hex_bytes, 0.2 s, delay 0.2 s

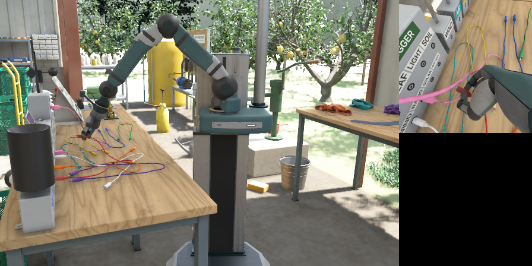R -487 407 1431, -35 70 -63, -22 59 78, 0, tips 19 36 106, 19 56 108, 7 45 63. Base. Camera 482, 0 25 97, 100 -1 0

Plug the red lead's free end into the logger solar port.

89686791F800800800FFF800800800800800800800800800800800800
